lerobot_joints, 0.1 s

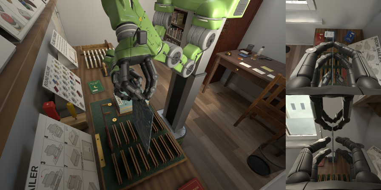R joints -38 39 37 33 93 -64 40, 541 408 415, 0 100 0, 100 0 0, 10, tips 19 -13 146, 18 13 146, -18 14 146, -18 -14 146. L joints 14 35 78 24 68 154 -109, 541 485 465, 0 67 -74, 100 -1 0, 0, tips 18 7 146, 18 -6 146, -18 -8 146, -18 6 146. Torso joints 727. Base. Camera 655 717 695, -33 -67 -66, -91 40 5
{"right_j1.pos": -37.6, "right_j2.pos": 38.5, "right_j3.pos": 37.2, "right_j4.pos": 32.9, "right_j5.pos": 93.4, "right_j6.pos": -64.0, "right_j7.pos": 40.5, "right_grip.pos": 8, "right_thumb_x.pos": 18.7, "right_thumb_y.pos": -13.4, "right_thumb_z.pos": 146.3, "right_index_x.pos": 18.4, "right_index_y.pos": 13.0, "right_index_z.pos": 146.5, "right_middle_x.pos": -18.4, "right_middle_y.pos": 14.5, "right_middle_z.pos": 146.2, "right_ring_x.pos": -18.4, "right_ring_y.pos": -14.1, "right_ring_z.pos": 146.4, "left_j1.pos": 14.4, "left_j2.pos": 35.3, "left_j3.pos": 78.1, "left_j4.pos": 23.6, "left_j5.pos": 68.5, "left_j6.pos": 154.4, "left_j7.pos": -108.8, "left_grip.pos": 0, "left_thumb_x.pos": 18.4, "left_thumb_y.pos": 6.5, "left_thumb_z.pos": 145.9, "left_index_x.pos": 18.4, "left_index_y.pos": -6.4, "left_index_z.pos": 146.1, "left_middle_x.pos": -18.4, "left_middle_y.pos": -8.4, "left_middle_z.pos": 146.2, "left_ring_x.pos": -18.4, "left_ring_y.pos": 6.2, "left_ring_z.pos": 146.3, "t1.pos": 726.5, "forward.pos": 0.0, "left.pos": 0.0, "turn_left.pos": 0.0}

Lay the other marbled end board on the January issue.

{"right_j1.pos": -37.6, "right_j2.pos": 38.5, "right_j3.pos": 37.2, "right_j4.pos": 32.9, "right_j5.pos": 93.4, "right_j6.pos": -64.0, "right_j7.pos": 40.5, "right_grip.pos": 2, "right_thumb_x.pos": 18.7, "right_thumb_y.pos": -9.4, "right_thumb_z.pos": 146.3, "right_index_x.pos": 18.4, "right_index_y.pos": 8.9, "right_index_z.pos": 146.5, "right_middle_x.pos": -18.4, "right_middle_y.pos": 11.3, "right_middle_z.pos": 146.2, "right_ring_x.pos": -18.4, "right_ring_y.pos": -10.9, "right_ring_z.pos": 146.4, "left_j1.pos": 14.4, "left_j2.pos": 35.4, "left_j3.pos": 78.1, "left_j4.pos": 23.6, "left_j5.pos": 68.5, "left_j6.pos": 154.4, "left_j7.pos": -108.8, "left_grip.pos": 0, "left_thumb_x.pos": 18.4, "left_thumb_y.pos": 3.9, "left_thumb_z.pos": 144.4, "left_index_x.pos": 18.4, "left_index_y.pos": -2.6, "left_index_z.pos": 144.4, "left_middle_x.pos": -18.4, "left_middle_y.pos": -3.4, "left_middle_z.pos": 145.2, "left_ring_x.pos": -18.4, "left_ring_y.pos": 1.1, "left_ring_z.pos": 144.4, "t1.pos": 726.5, "forward.pos": 0.0, "left.pos": 0.0, "turn_left.pos": 0.0}
